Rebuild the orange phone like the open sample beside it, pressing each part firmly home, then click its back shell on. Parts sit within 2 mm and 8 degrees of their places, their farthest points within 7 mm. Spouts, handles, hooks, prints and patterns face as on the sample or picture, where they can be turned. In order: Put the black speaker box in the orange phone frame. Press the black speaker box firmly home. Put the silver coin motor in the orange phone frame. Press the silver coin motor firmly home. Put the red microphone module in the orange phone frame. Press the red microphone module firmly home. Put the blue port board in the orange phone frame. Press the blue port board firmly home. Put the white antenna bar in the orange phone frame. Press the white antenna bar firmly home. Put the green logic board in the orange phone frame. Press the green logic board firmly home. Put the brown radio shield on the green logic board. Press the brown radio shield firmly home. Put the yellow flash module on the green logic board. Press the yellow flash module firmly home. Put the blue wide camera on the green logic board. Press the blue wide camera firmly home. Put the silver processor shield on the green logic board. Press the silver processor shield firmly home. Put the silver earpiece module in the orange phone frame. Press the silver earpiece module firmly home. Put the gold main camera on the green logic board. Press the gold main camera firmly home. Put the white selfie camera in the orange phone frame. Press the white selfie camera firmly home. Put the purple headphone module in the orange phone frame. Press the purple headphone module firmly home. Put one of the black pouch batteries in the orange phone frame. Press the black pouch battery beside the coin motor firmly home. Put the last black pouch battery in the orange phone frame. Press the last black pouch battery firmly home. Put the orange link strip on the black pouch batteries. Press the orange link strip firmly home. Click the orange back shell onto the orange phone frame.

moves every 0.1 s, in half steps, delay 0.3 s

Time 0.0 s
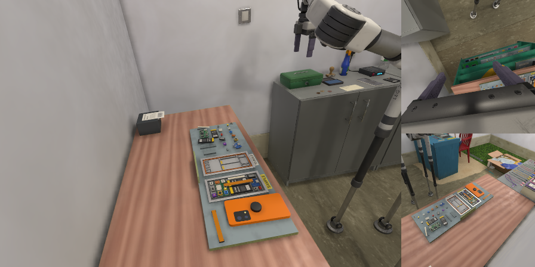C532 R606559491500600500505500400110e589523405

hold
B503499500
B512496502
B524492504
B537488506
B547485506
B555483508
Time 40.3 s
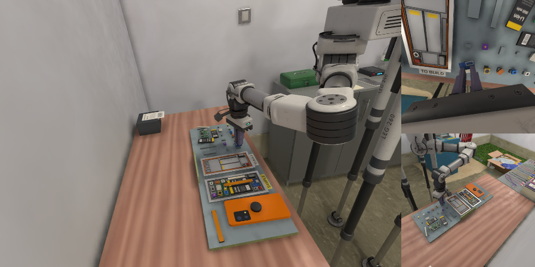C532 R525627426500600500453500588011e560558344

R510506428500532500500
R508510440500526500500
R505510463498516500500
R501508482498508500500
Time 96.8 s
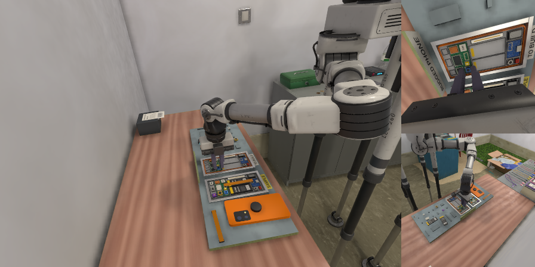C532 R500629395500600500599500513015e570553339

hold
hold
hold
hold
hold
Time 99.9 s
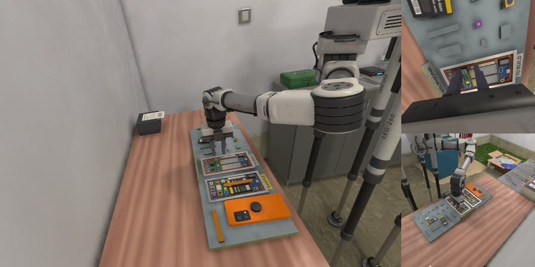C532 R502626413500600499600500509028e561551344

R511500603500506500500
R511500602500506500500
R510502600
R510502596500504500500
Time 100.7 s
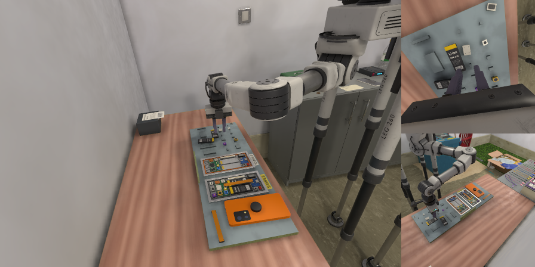C532 R507626454500600499600500502028e534554366

R500506516
R499504504
R500504500
hold
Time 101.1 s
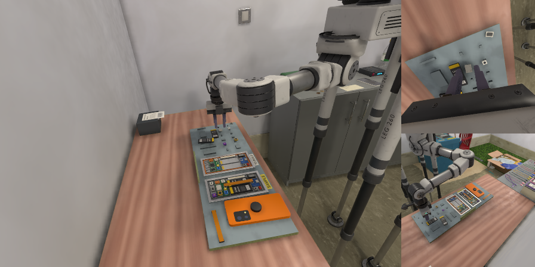C532 R508626463500600500600500500028e527555375

hold
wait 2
R502506500500504500500
R502510500500506500500e500512498
R502514500500506500500
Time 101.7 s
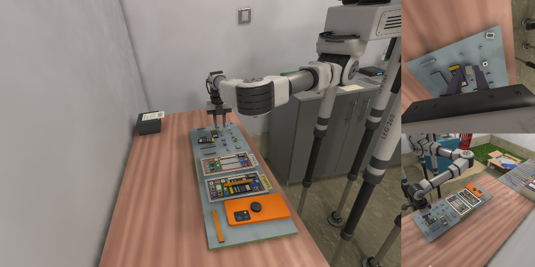C532 R508627464500600500600500500028e527555376

R500514500
R500512500
R500508500
hold
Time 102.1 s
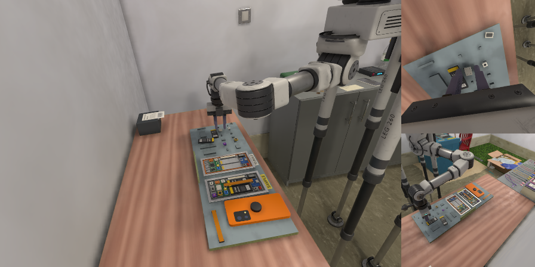C532 R508629463500600500600500496028e527557376

hold
R500500500500500500483
hold
hold
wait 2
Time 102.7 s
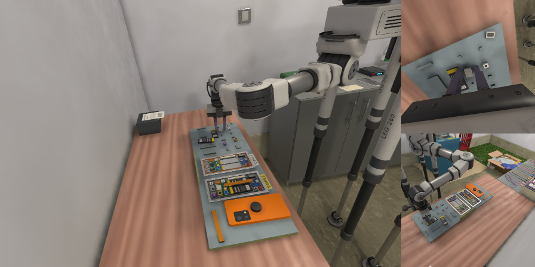C532 R508630463500600500600500496028e527557376

hold
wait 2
R500496500
R500492500
R499484496
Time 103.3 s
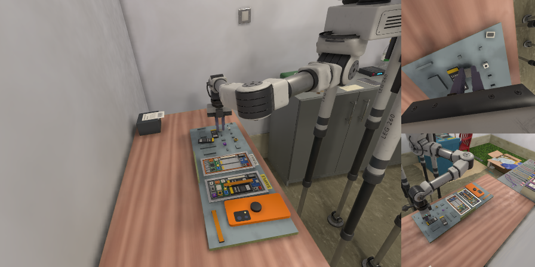C532 R508630463500600500600500496015e527557376

R498480488
R494480473500498500500
R489486453500496500500
R486494429500496500500
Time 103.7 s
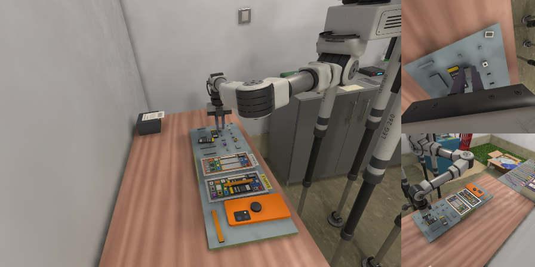C532 R508628463500600500600500496015e527557376

R483498412500494500500
R479500398500494500500
R479500394500494500500
R478500392500494500500
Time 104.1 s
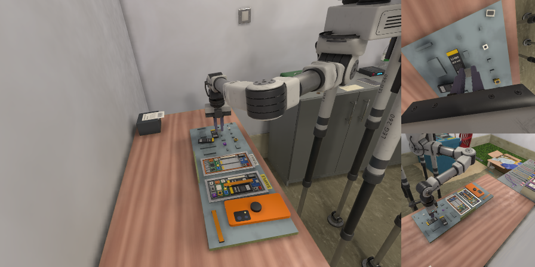C532 R506626452500600500600500498015e532554368

R478500392498492500500
R476500390498492500500e562502453
R479502394500494500500
R480502402500494500500
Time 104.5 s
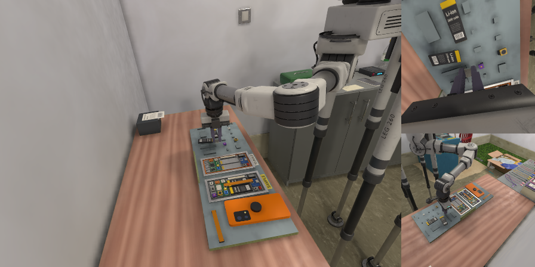C532 R501626431500600500600500503015e545553355

R483502413500494500500
R487504435
R492510457498498500500
R495510480
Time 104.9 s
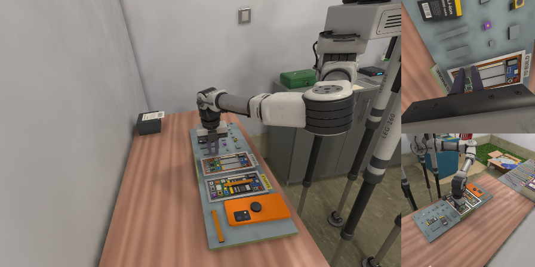C532 R497626410500600500600500508015e557553345

R497508492
hold
hold
hold
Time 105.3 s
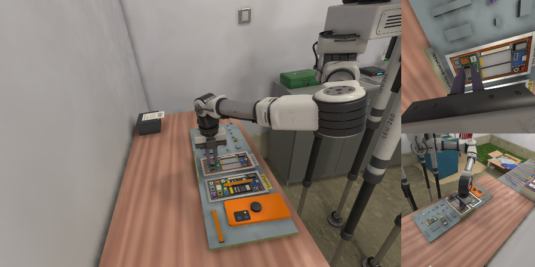C532 R495628402500600499600500509015e562553343

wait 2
R498504500500496500500
R498508500500494500500
R498510502
R500510502500498500500
R500508500
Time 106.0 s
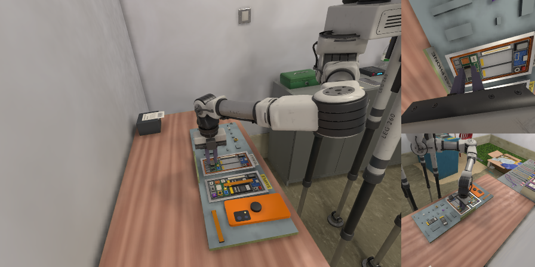C532 R495628402500600499599500510015e562553343

R500508500500500500510
R500504500500500500505
hold
hold
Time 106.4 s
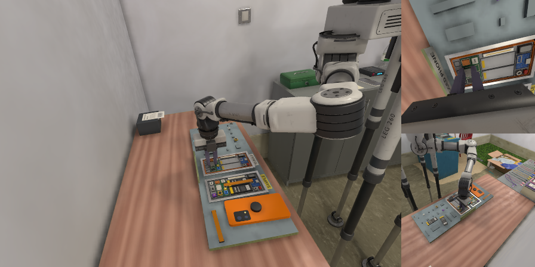C532 R494630402500600499599500512015e561554343

hold
hold
hold
hold
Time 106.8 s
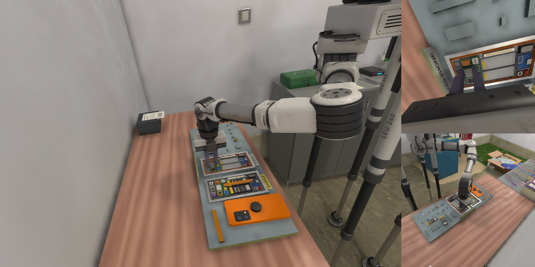C532 R494631402500600499599500512025e561555343

R500494500
R500488500
R501488496
R501494492
hold
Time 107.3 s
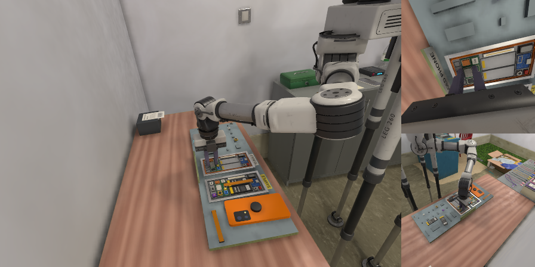C532 R494630402500600499599500512020e561554343

R499500496
hold
R500500500500500500480
R500500500
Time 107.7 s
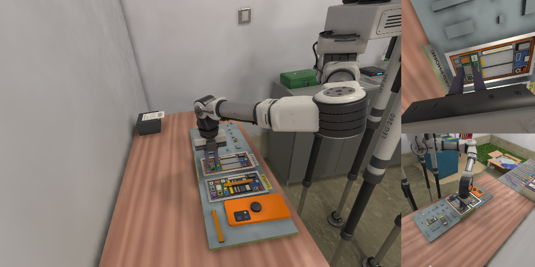C532 R495629401500600499599500512020e562554343

hold
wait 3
R500504500
R500510500
R500518500
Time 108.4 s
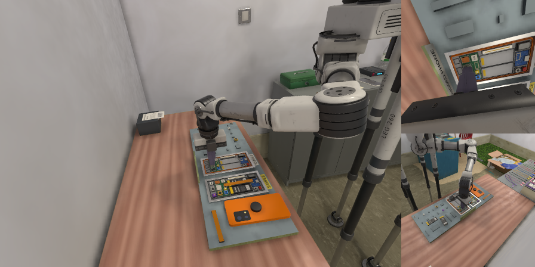C532 R495629401500600499599500512000e562554343

R500524500
R500532500
R500540500
R500542500
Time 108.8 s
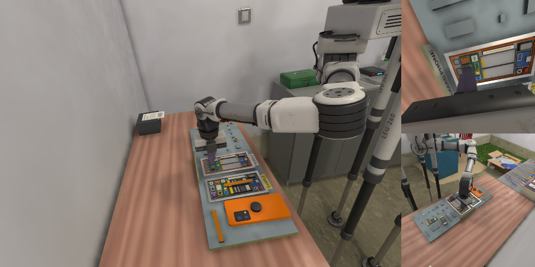C532 R495630401500600499599500512000e562554343

hold
hold
hold
R500520500
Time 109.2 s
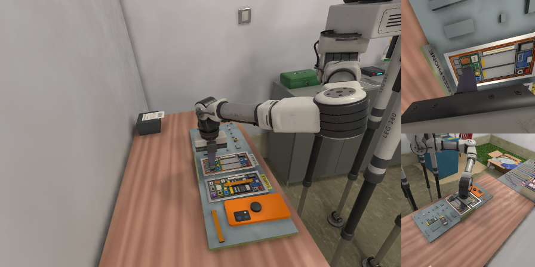C532 R495630401499600499599501512000e562555343

R500500500502500498528
R500494500
R500490502
R503482508
R506480515500502500500
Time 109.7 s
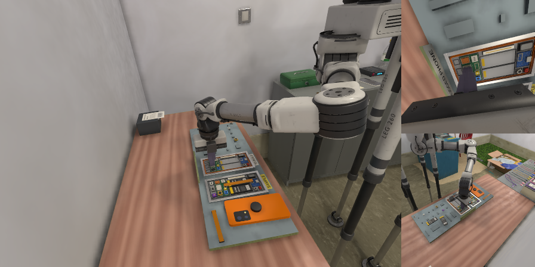C532 R495630401500600500599500512000e562554343

R511484531500504500500
R517490550500506500500
R524494571500510500500
R528498585500512500500e463506522
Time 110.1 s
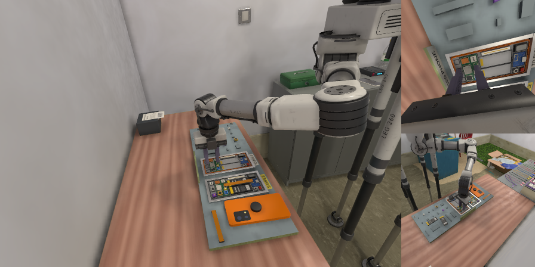C532 R495628402500600500599500512028e562553343

R532500596500512500500
R535502602500512500500
R538500606500514500500
R538500608500514500500
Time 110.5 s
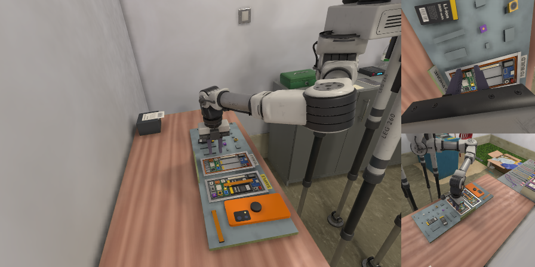C532 R500626415500600500600500506028e557552346

R538500608500514500500
R538500606500514500500
R538502606502514500500
R536500606502514500500e437516580
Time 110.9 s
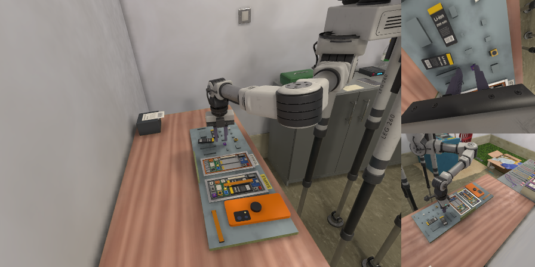C532 R507626434500600499600500498028e545553355

R535500602502514498500
R532500594500512500500
R528502579500510500500
R524502565500508500500
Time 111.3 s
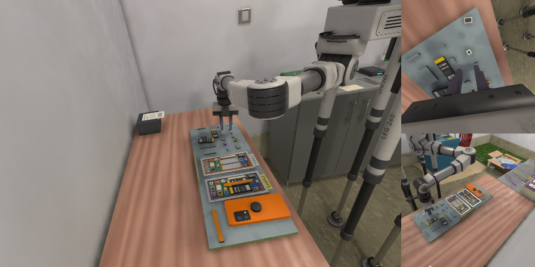C532 R515626458500600499599500486028e531554370

R517508544502506500500
R510514529502504500500
R504514514
R501510504
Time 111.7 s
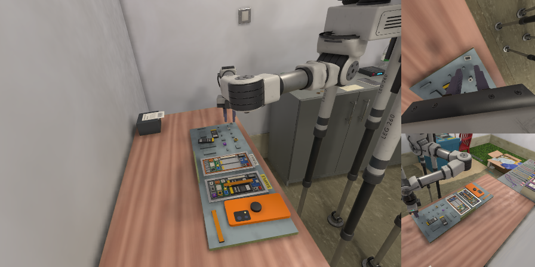C532 R521626475500600499598500479028e522555385

hold
R500502500
hold
hold
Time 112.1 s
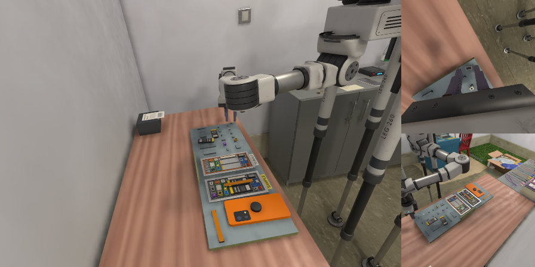C532 R523628479500600500597500477028e520557389

hold
R502506500500504500500
R502512498500506500500
R502514498500506500500
R500514500
R500510500
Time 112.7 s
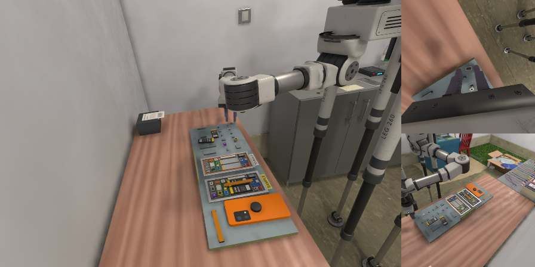C532 R523629479500600500597500476028e521557389

R500508500
R500504500
hold
hold
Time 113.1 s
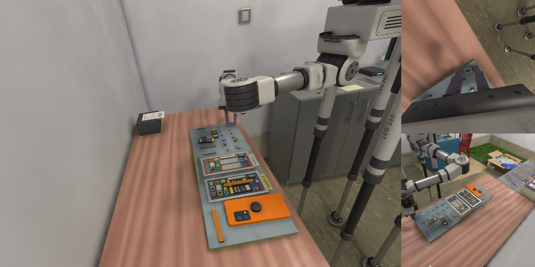C532 R523632478500600500597500474028e521558389

R500500500500500500483
hold
hold
hold
hold
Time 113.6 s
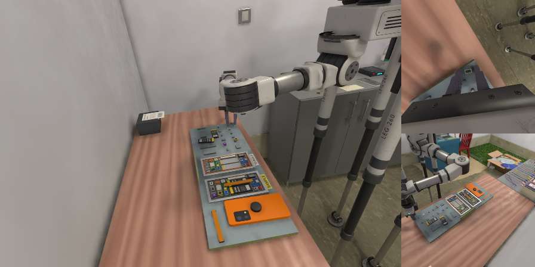C532 R523632478500600500597500474028e521559389

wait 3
R500496500
R500488500
R500476500
R500470500
R497474494500502500500
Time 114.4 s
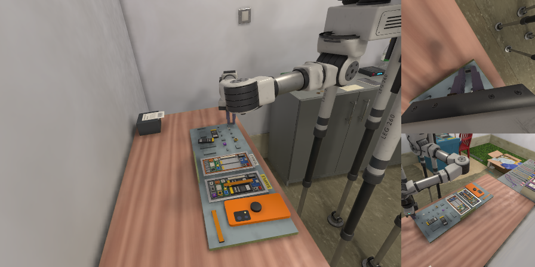C532 R523632478500600500597500474015e521559389

R496482488500504500500
R491492477500510500500
R485498464500514500500
R478500449500520500500
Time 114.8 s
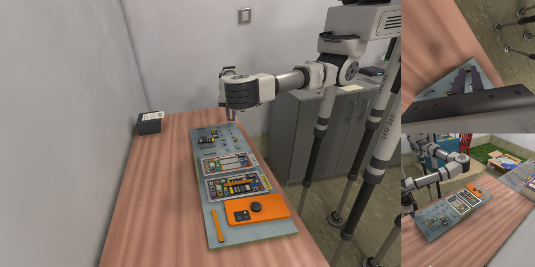C532 R523627478500600500596500473015e521556388

R475500437500526500500
R471500425498532500500
R466500418498534500500
R463500412500536500500e550496430
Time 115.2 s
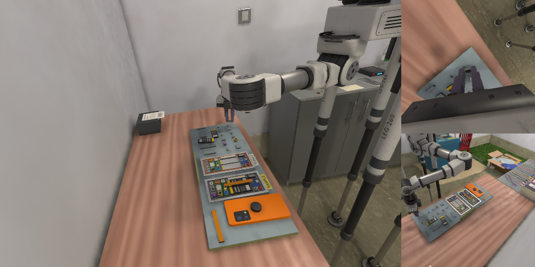C532 R520626471500600500593500464015e524554381

R463500410500538500500e553502434
R465500410500538500500e554498438
R465500410498538500500
R462500408498538500500
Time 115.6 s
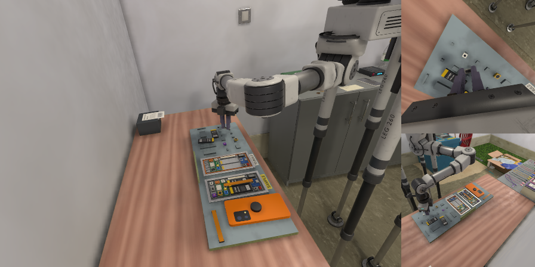C532 R513626455500600500582500443015e533553368

R462502408500538500500
R463500410500538500500
R465500410500538500500
R463500410500538500500
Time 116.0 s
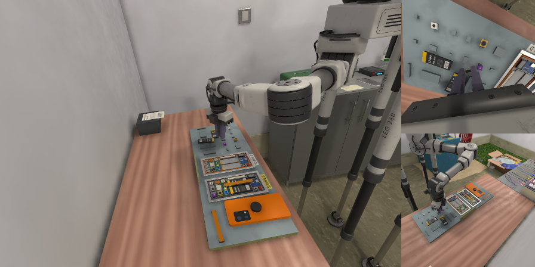C532 R506626437500600500564500423015e544552356

R465500414500536500500
R468500422498534500500
R472500429498530500500e526504484
R476502443498524500500
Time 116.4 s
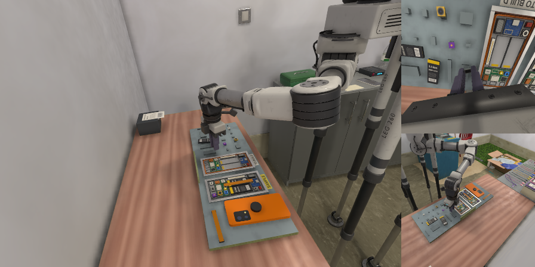C532 R498626419500600500542500409015e553551348

R482502456500518500500
R488504471500512500500
R493510483500508500500
R497510492
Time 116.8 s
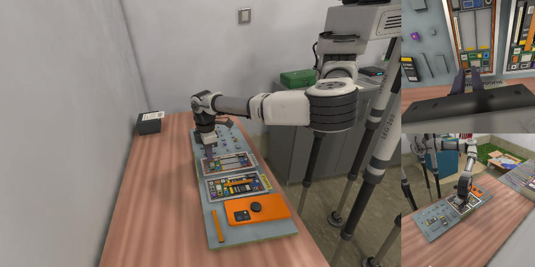C532 R492626404500600500522500402015e559551345

R500508498
R500504500
hold
hold
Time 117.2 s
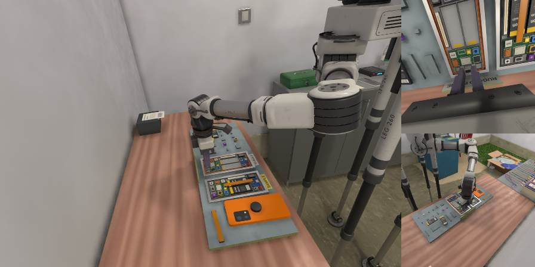C532 R490627400500600500516500401015e560552344

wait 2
R498506500500504500500
R498510500500506500500
R498512500
R498510500
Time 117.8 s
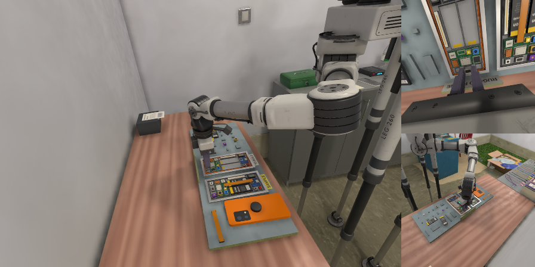C532 R490628400500600500516500401015e560552344

R500510500
R500508500500500500510
R500504500500500500505
hold
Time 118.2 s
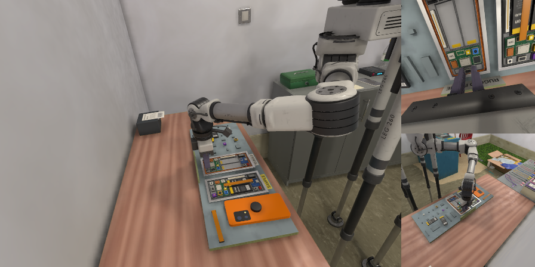C532 R489630400500600500513500401015e559553344

hold
hold
hold
hold
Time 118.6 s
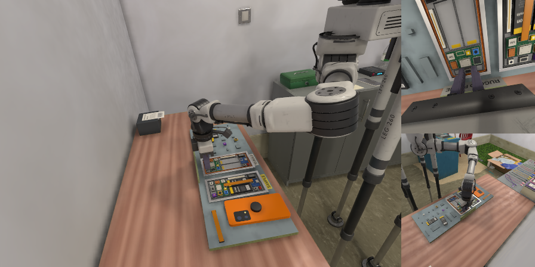C532 R489631400500600500513500401015e559554344

hold
R500494500
R500488500
R500488500
R500494500
hold
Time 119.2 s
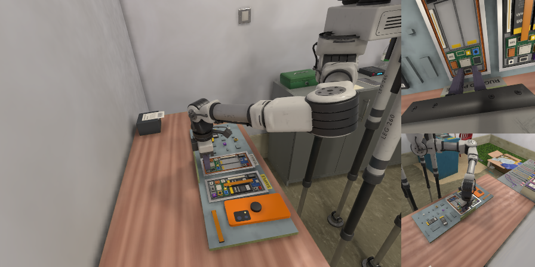C532 R489630400500600500513500401020e559554345

R500500500500502500480
hold
hold
hold
hold
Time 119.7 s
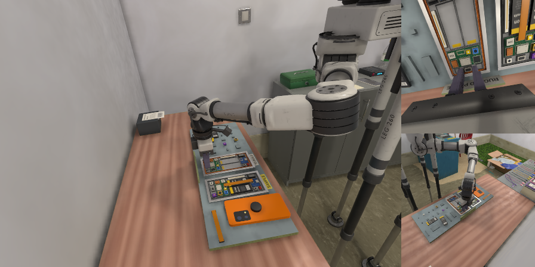C532 R489629400500600500513500401020e559553344

hold
hold
R500506500
R500514500
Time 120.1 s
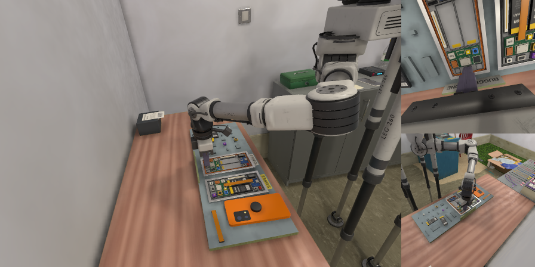C532 R490629400500600500512500401000e559553344

R500524500
R500528500
R500536500
R500542500
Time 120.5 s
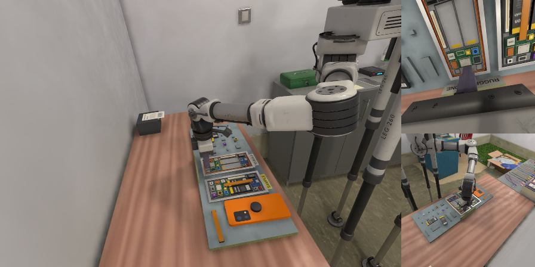C532 R490630400500600500512500401000e559553344

R500544500
hold
hold
R500522500
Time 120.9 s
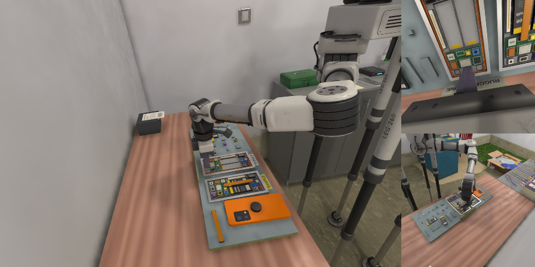C532 R490630400499600500512500401000e559554345

R500500500500500498526
R500494502
R501488504
R510482513
R522480525500498500500
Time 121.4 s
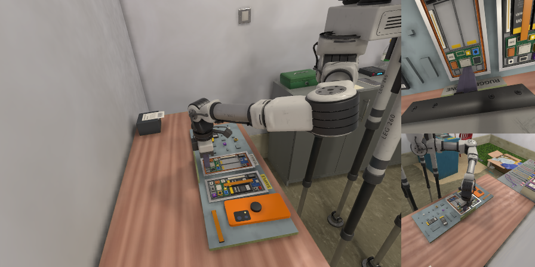C532 R490630400500600499512499401000e559553345

R539482547
R554486565500496500500
R564494578
R566500581500496500500e485504506
